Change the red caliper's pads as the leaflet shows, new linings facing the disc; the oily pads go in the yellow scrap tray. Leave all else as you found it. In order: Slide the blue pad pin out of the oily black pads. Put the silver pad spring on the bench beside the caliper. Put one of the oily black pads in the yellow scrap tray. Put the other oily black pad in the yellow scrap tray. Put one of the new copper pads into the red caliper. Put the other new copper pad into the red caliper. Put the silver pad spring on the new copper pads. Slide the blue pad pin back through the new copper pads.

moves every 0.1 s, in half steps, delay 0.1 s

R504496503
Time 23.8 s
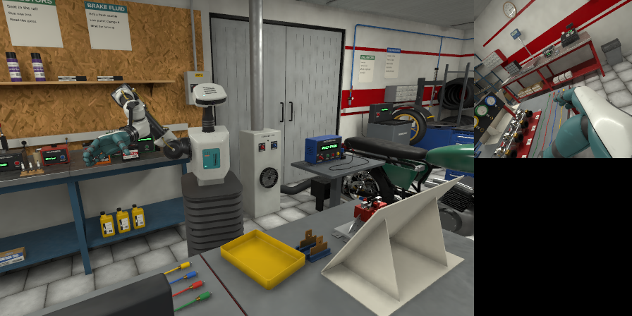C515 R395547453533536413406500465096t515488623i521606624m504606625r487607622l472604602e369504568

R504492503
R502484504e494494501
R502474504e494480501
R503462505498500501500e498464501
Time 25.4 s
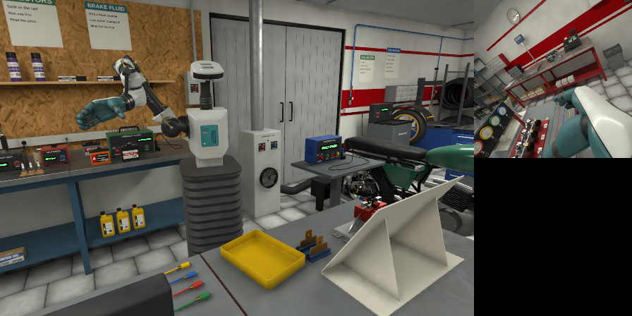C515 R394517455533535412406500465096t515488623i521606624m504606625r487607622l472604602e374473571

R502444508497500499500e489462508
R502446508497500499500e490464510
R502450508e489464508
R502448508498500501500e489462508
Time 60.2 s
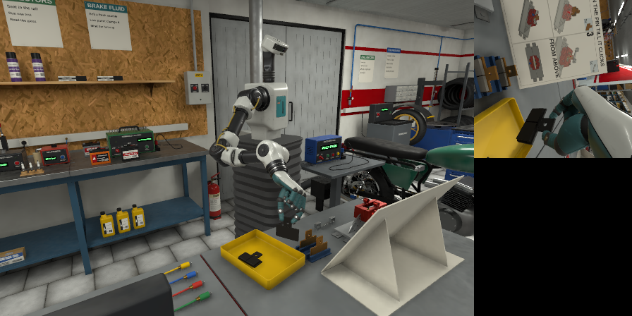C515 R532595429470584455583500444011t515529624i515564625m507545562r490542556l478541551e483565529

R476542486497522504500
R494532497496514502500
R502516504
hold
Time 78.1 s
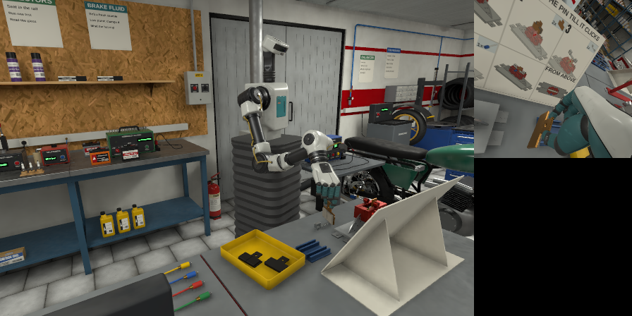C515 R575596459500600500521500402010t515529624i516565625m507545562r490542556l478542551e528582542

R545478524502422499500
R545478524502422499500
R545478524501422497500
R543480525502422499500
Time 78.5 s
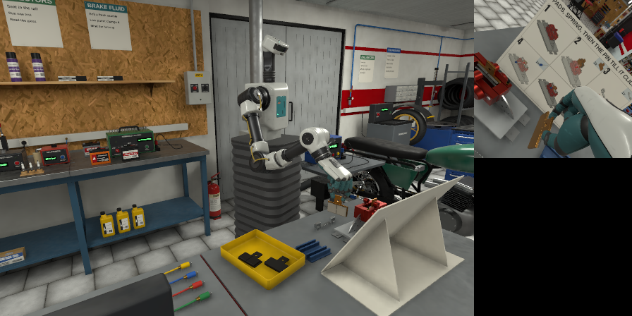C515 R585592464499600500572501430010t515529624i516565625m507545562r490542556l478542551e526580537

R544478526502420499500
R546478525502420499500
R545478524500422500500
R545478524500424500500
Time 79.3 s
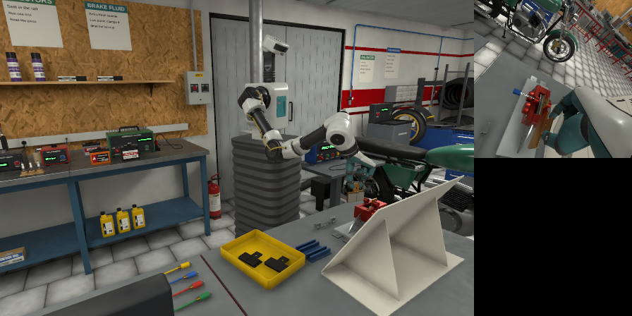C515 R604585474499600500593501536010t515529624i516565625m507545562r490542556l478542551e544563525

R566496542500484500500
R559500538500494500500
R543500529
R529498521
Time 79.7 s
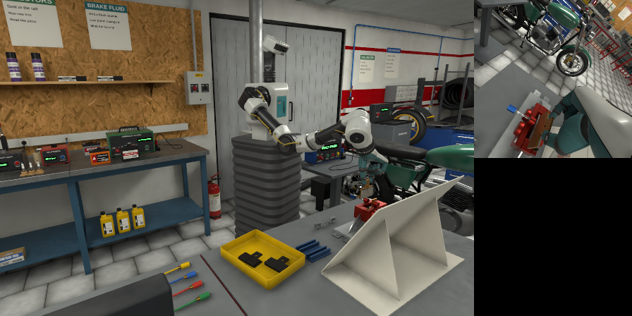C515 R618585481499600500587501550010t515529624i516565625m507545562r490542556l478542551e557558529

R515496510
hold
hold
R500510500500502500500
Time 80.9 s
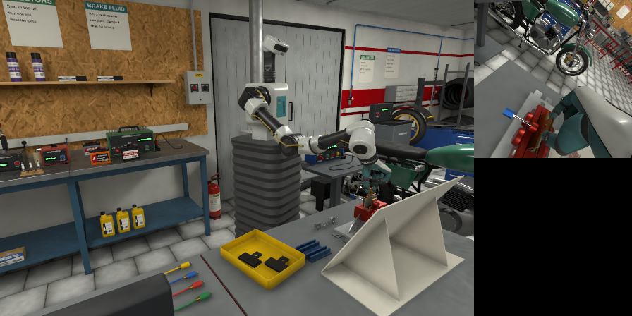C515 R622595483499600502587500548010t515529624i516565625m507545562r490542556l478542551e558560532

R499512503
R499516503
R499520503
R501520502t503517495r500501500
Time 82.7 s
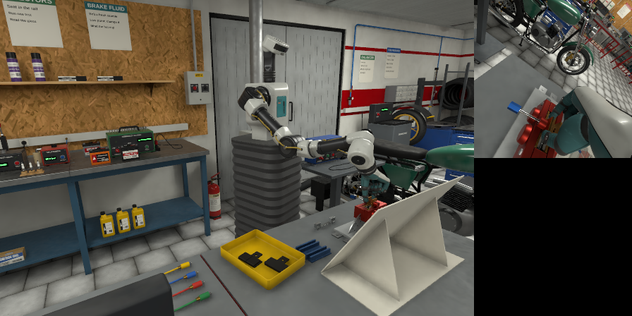C515 R622604483499600502587500549010t516529624i516565625m507545562r490543556l478542551e558561533

R499486503t500499500i500501500
R497478504t500497500i500503500
R488466504t501495500i501504500
R474462503t500493500i500506500m500499505r500498503l501499504
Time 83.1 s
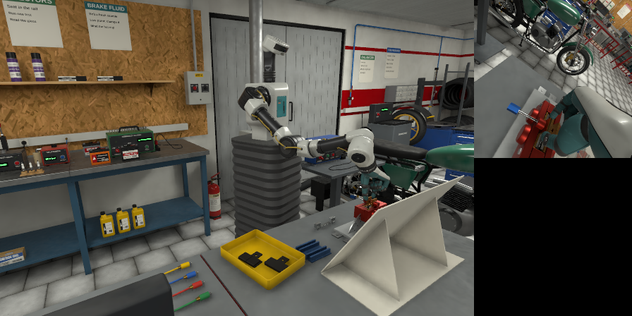C515 R621601483499600502587500549015t515527624i515568625m507545562r490543556l478542551e557561532

R446468502t500495500i500504500m500498507r500497504l500499503
R419480501t499498500m499499508r500500505l501498506
R395498500500498500500m499500506r500500503l500500503
R384514499m500500504l500500503
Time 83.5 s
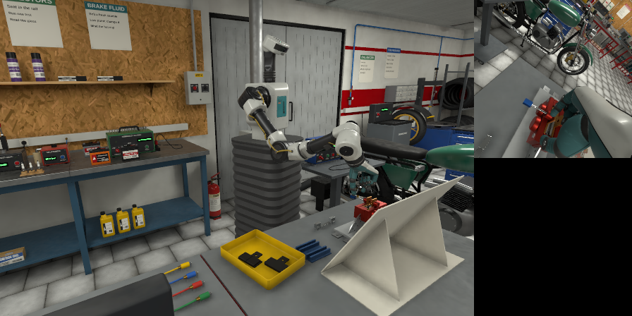C515 R608596483500600501587500549021t515521624i515572625m506543570r490541561l478540556e549567531

R382536500500498500500r500500502l500500502
R395554500m500500502r500500502
R409564499500500500500r500500502
R423564501r500500502l501500501
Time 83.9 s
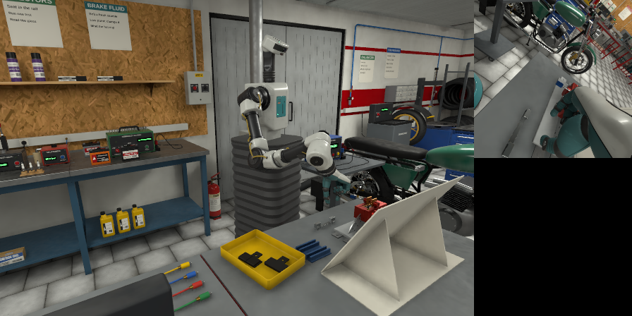C515 R584605482500600500587500550021t515521624i515573625m506543574r490541564l478540558e524575530

R446550502498498501500
R467532502r500499501
R485512501r500499501l500499501
hold
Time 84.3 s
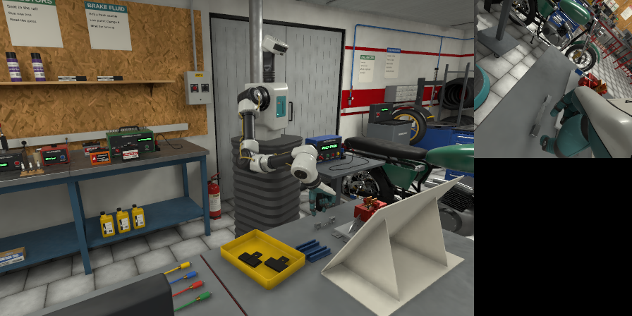C515 R573615482500600500587501550021t515521624i515573625m506543574r490541565l479540559e511577532

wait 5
R501496502
hold
hold
hold
R500504504
R500516504499498498500
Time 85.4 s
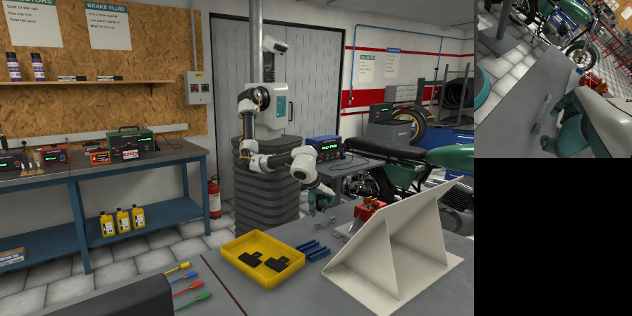C515 R573615481500600500587501550021t515521624i515573625m506543574r490540566l478539560e511577532

R500530504
R500538504500498500500
R502538504500498500500
R501530502500498500500
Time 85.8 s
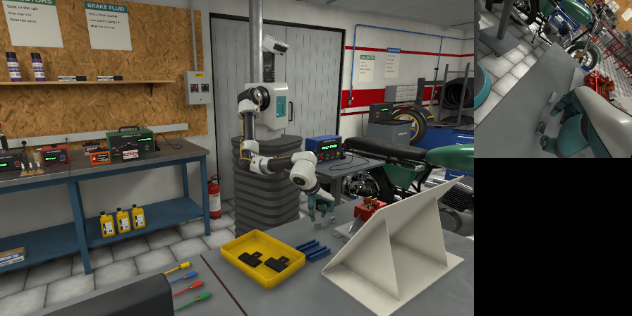C515 R573622482500600500586500551021t515521624i515573625m506543574r490540566l478539560e512578533

R501518502500498500500
R502510504
R499504503
R499500503
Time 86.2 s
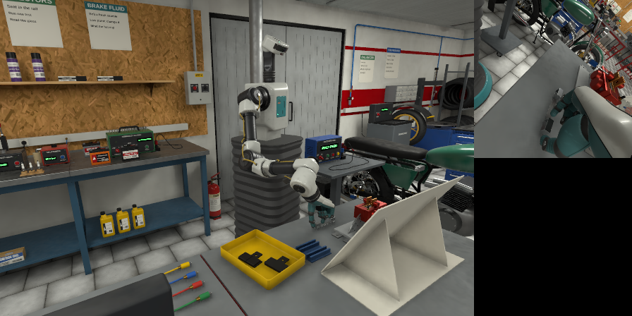C515 R573627482500600500585500552021t515521624i515573625m506543574r490540566l478539560e514579534

R499496503
hold
Rt500506500i500495500
R501498502t500512500i500489500
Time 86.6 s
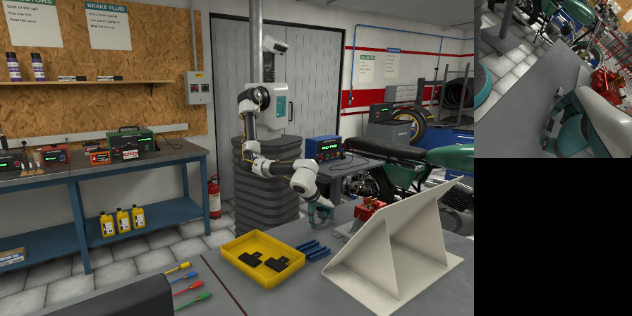C515 R573627482500600500585500552021t515521624i515573625m506543574r490540566l478539560e514579534

Ri500489500
R502498504t500505499i500496499l501500499
Rt501510497i501490497m500500497r500501498l501501498
Rt502518494i503484494r500500497l501500497
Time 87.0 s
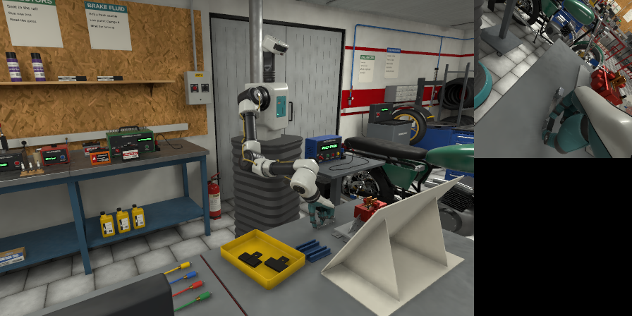C515 R573627482500600500585500552010t515529625i515565626m506543574r490540566l479539560e514579534

R499496503t502519494i503482494m500500497r500500497l501500497
R499488503t502519494i503481494m500500497r500500497
R499478503m500500497r500500497l500500497
R501462502m500500497r500500497
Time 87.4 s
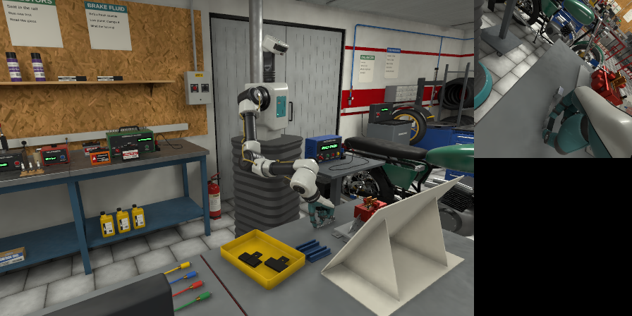C515 R573627482500600500585500552008t515531624i516564625m506543570r490540562l479539556e514579534

R505446502m500500497r500500497l500500498
R514428501m500500497r500501497l500501498
R527416499
R541408496500502500500m500500497r500501498l500501498
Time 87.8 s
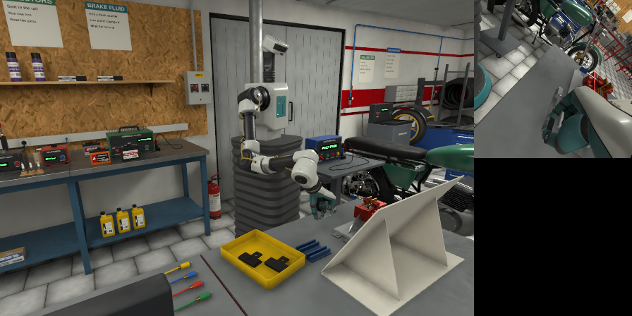C515 R575616482500600500585500552008t515531624i516564625m506544566r490540558l479540553e513577532

R556408495
R570420492500502500500
R586440490m500501499r499501499l500501499
R596466489500502500500
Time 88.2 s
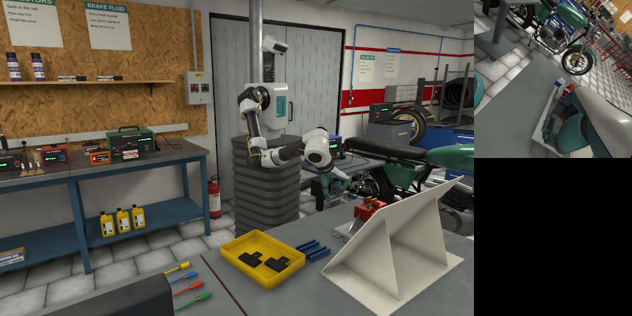C515 R586598480501600500586500551008t515531624i516564625m506544564r490541557l478541551e525572528

R601482489500502500500
R588496491
R571502493
R546504496
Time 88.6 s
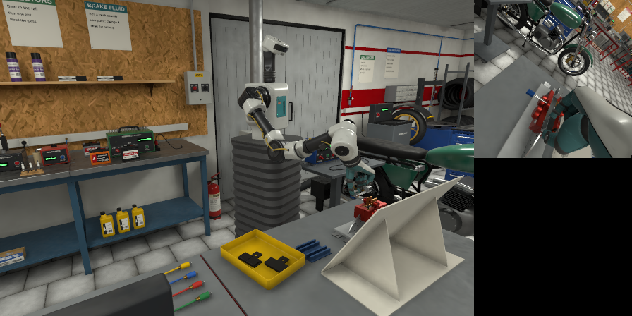C515 R607594477500600501586500550008t515531624i516564625m506544563r490542556l478541551e547563527

R525502500
R510500501
hold
hold
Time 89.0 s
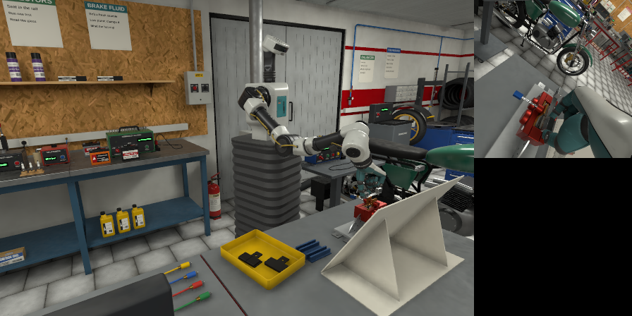C515 R614595476500600500586500550008t515531624i516564625m506544563r490542556l478541551e553559527

R498508501502502495500
R498518501503504489500
R498526501505502488500
R498528501504500491500
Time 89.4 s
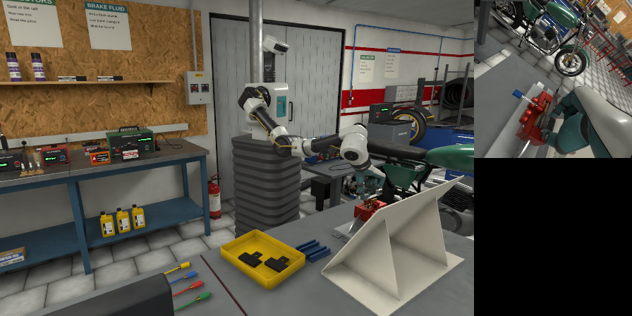C515 R614598476504600502587496549008t515531624i516564625m506544563r490542556l478541551e551560527

R498524501
R499518503
R500510504
R500506504
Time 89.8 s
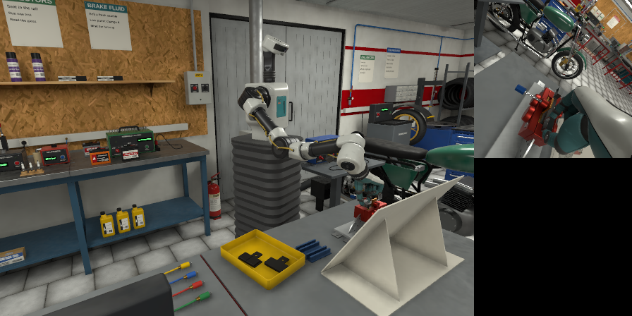C515 R614603476508600504587491549008t515531624i516564625m506544563r490542556l478541551e550561527

R496500502
R496498500499500503500
R496498502497500506500
R502498504495500507500
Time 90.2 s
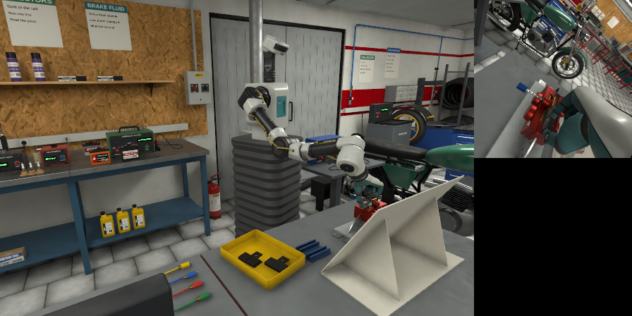C515 R613605475507600503587492549008t515531624i516564625m506544563r490542556l478541551e550561527

R503498505495500507500
R503498505
hold
hold
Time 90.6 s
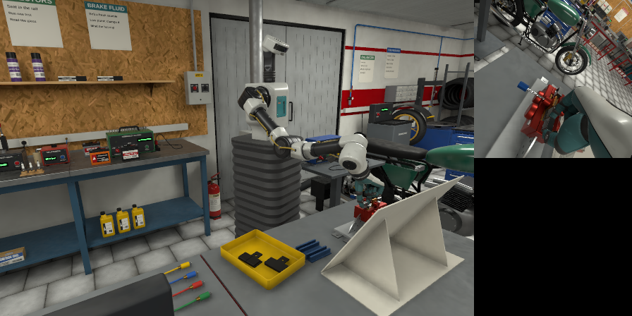C515 R613605476502600500587498549008t515531624i516564625m506544563r490542556l478541551e552561528

Rt501510497i501490497
R503498505t500499500i500499500
Rt500498500i500502500
R502496504t500497500i500504500
R499488503t500494500i500506500m500499503r500499502l500499501
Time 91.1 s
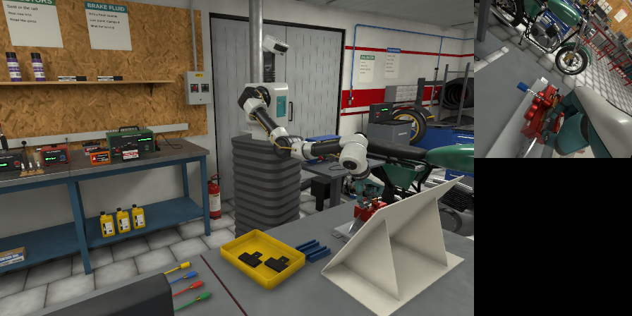C515 R614605476503600500587497549011t515529624i515565625m506544563r490542556l478541551e552561528

R500476504i500505500m500500506r500499506l501498505
R498464513497500499500m500499507r500499505l501498505
R498456526495500498500i499500500m500500506l501498504
R498466547488500495500m500500505r500500502l500500504
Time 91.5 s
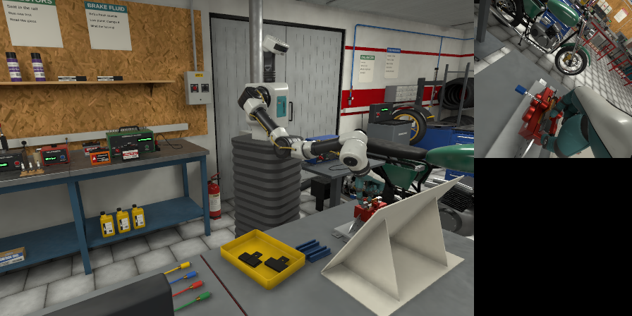C515 R614601477503600500587498549019t515523624i515571625m506544569r490541561l478539555e551562528

R497480565483500493500i500499500m500500502r500500502
R496492577479500491500m500500502r500500502l501500502
R497502588475500486500r500500502l501500501
R496518582472500486500r500500502
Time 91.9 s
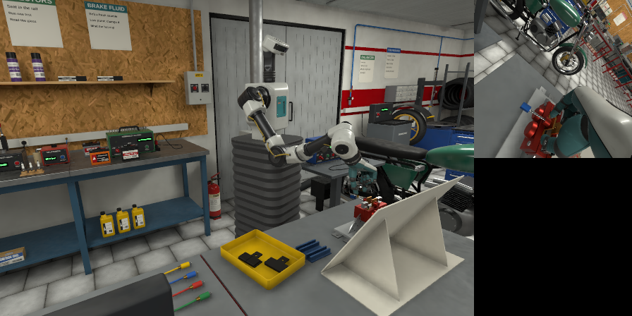C515 R613596488508599488587499549019t515523624i515571625m506543573r490541563l478539559e547575540

R495534555472498486500r500500502
R497540529475498486500
R498540513481500490500
R500532504488500495500
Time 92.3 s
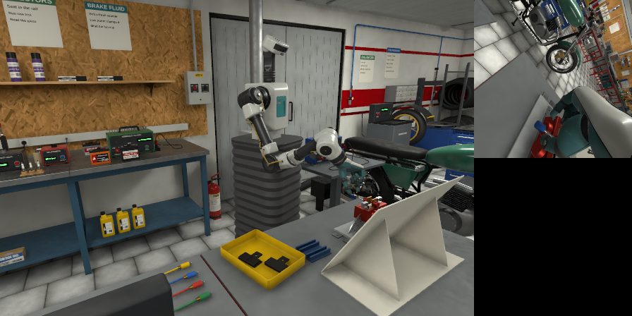C515 R613603500519593468587500550019t515523624i515571625m507543574r490540566l479539559e541587559

R501522502
R501510502
hold
hold
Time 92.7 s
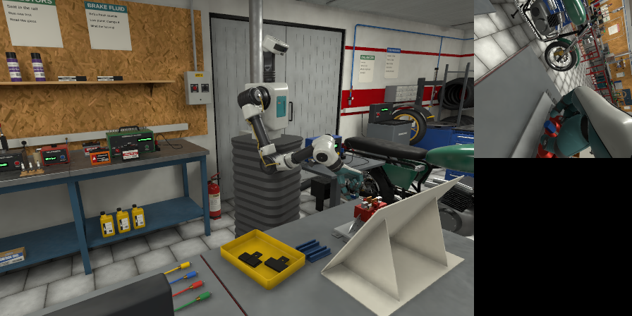C515 R613608500521591463587500550019t515523624i515571625m507543574r490540566l479539559e540589562

hold
R499498503t500505500i500495500
hold
Rt500505500i500495500
Rt500504500i500495500
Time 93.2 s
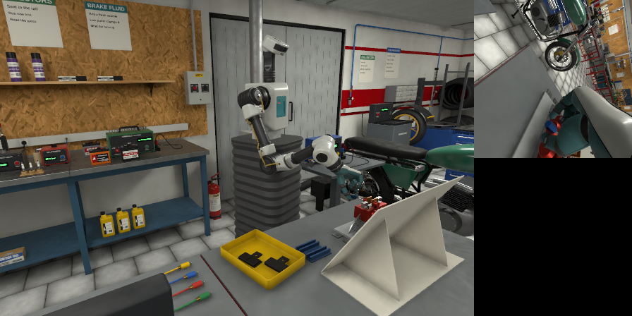C515 R613608500521591463587500550013t515527624i515567625m507543574r490540566l479539559e539589562

Rt500504500i500495500
Rt500504500i500494500
Rt500504500i501494500
Rt500504500i501494500
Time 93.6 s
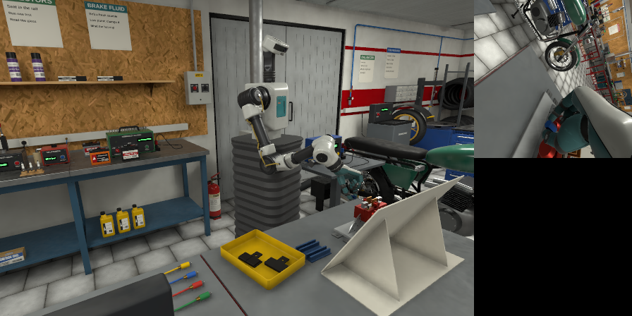C515 R613608500521591463587500550005t515532624i515560626m507543574r490540566l479539559e539589562

Rt500505500i501494500
Rt501510497i502490496
Rt502523491i504477489m500500497r500500497l500500498
Rt504534483i506467481
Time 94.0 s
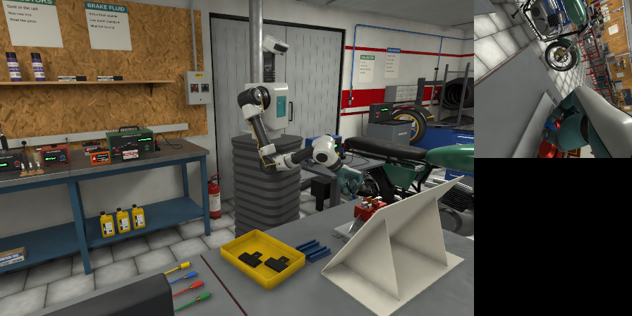C515 R613608500521591463587500550001t515534625i517557626m506543574r490540566l479539559e539589562

R501494502t504534483i506467481m500500497r500500497l501500497
R500486500t504535483i506466481m500500497r500500497
R501482497t504534483m500500497l501501498
R504488491m500500497r500500497l500500498
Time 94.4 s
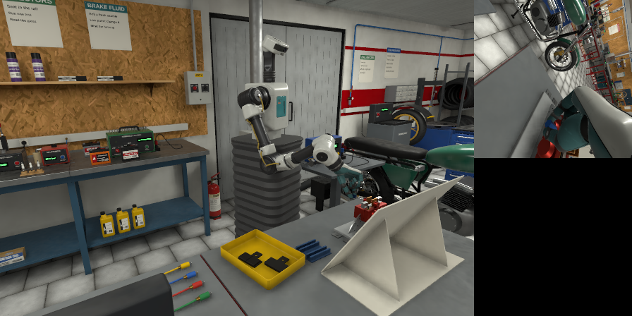C515 R613607499521591463587500550000t515535624i517556625m507544569r490540561l479539556e540589562

R509494484i507466480m500500497l500500498
R513494482m500500497r500501497l500500498
R515494481
R514496479m500500497r500501498l500501498
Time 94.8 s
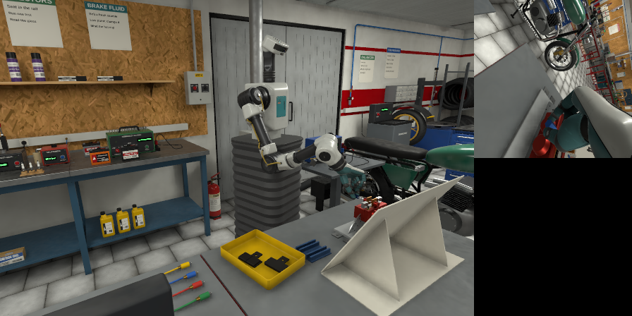C515 R614606496521591464587500550000t515535624i516556625m507544565r490541558l479540553e541587559

R514494476
R514494472
R515496474m500501499r500501499l500501499
R514494476
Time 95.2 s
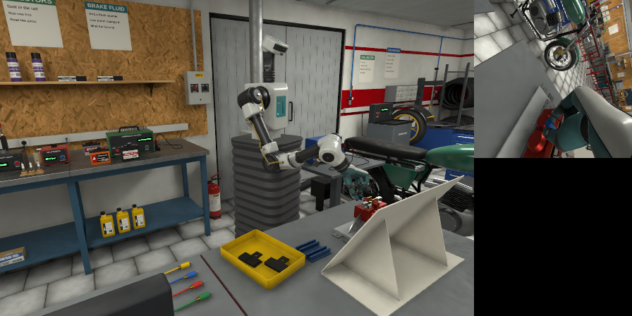C515 R616606493521591464587500550000t516535624i516556625m507544563r490541557l478541552e543585555

R512494480
R511494483
R509494486
hold
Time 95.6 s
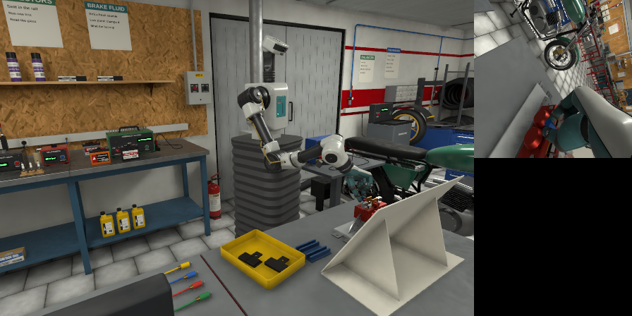C515 R618606490521591464586500550000t517535624i516556625m507545563r490542556l478541551e544584553

hold
R503494494
R499494503
R497494506
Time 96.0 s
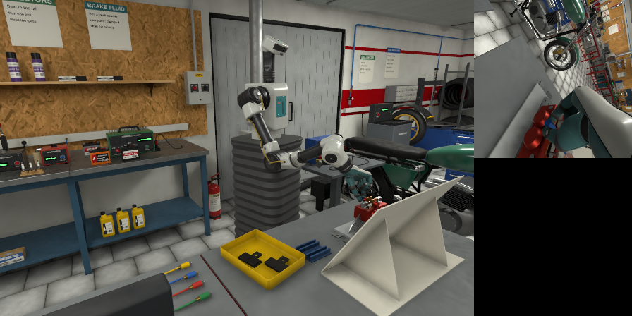C515 R618606490521591464586500550000t517535624i516556625m507545563r490542556l478541551e544584553

R496494509
hold
hold
Rt502526489i505473487r500501500
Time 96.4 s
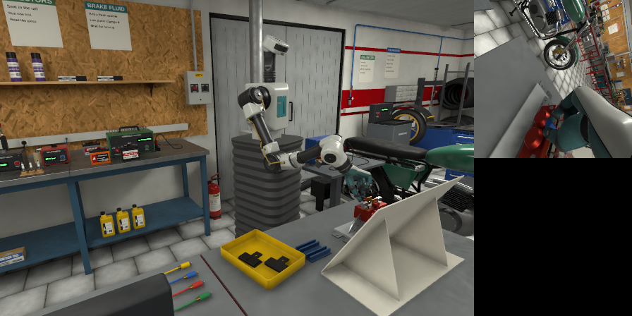C515 R617606491521591463587500550000t515535624i516556625m507545563r490542556l478541551e543585554

R500492504t501509497i502490497
R498484505t500499500i500501500r500499500
R496472509t500497500i499503500r500499500
R492450518t500495500i499504499
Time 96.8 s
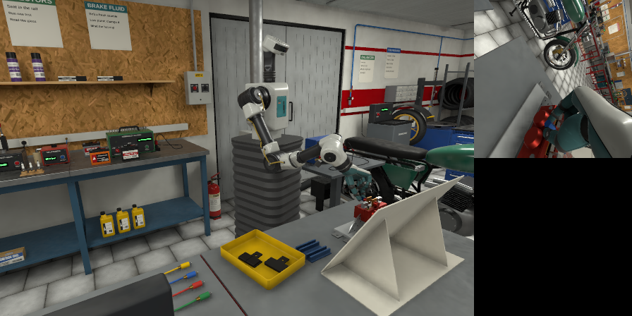C515 R617605491521591463587500550003t515534624i516559626m507545563r490542556l478541551e543584554

R487434527t500485500i499516499m500499505r500500503l500500503
R482426535t500482500i499520500m500499504r500499504l500499503
R481430537m500499508r500499507l501498506
R483444532i500506500l500499503
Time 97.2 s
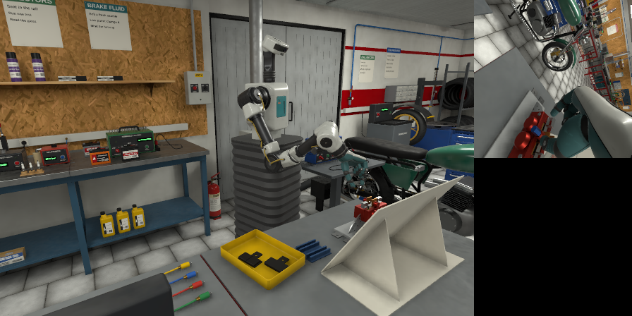C515 R614591497521590463587500550027t515518624i515576626m507544567r490541560l478541554e544584555

R489462522m499500506r500499504l500500503
R495482512r500500502l500500502
Rr500500502
Rm500500501l501499502
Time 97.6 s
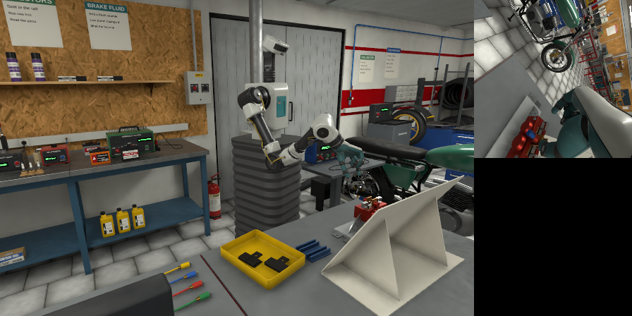C515 R612585500521590463587500550032t515514624i515579625m506543574r490540565l478540558e546584556

hold
R502496504
hold
hold
hold
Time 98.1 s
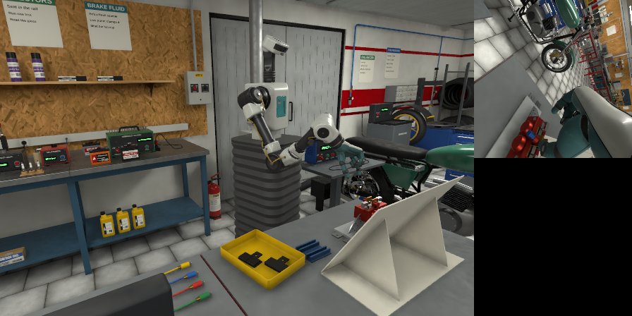C515 R612585500521591463587500550032t515514624i515579625m506543574r490540566l479539560e546584556

hold
hold
hold
R499496503
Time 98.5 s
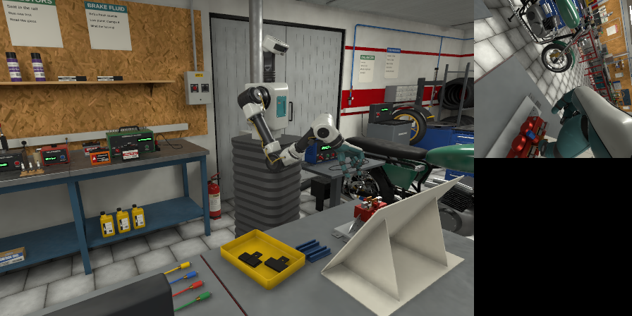C515 R612585500521591463587500550032t515514624i515579625m506543574r490540566l479539560e546584556

hold
hold
hold
hold
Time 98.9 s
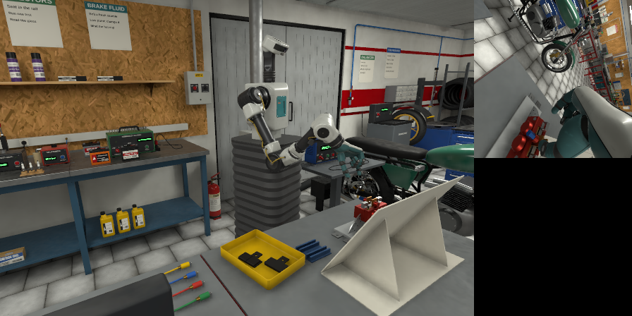C515 R612585500521591463587500550032t515514624i515579625m506543574r490540566l479539560e546584556

done
